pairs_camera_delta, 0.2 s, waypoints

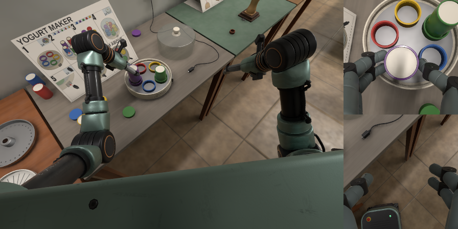R 255 -160 571, -1 -8 100, 100 -1 1, 86, tips 0 -52 146, 12 51 147, -12 51 147. L -181 -202 695, 33 6 94, 76 57 -30, 44, tips 0 33 145, 12 -27 147, -12 -29 147. Base. Camera 638, 0 -46 -89

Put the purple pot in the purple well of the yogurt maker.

R: position x=+0 y=+0 z=+0 rotation rx=+0.0 ry=+0.1 rz=+0.0 grip=+1 thumb thumb_x=+0 thumb_y=+0 thumb_z=+0 index index_x=+0 index_y=+0 index_z=+0 middle middle_x=+0 middle_y=+0 middle_z=+0 | L: position x=-1 y=+6 z=+12 rotation rx=+0.1 ry=+0.0 rz=+0.0 grip=-15 thumb thumb_x=+0 thumb_y=-13 thumb_z=-3 index index_x=+0 index_y=+9 index_z=-2 middle middle_x=+0 middle_y=+11 middle_z=-3
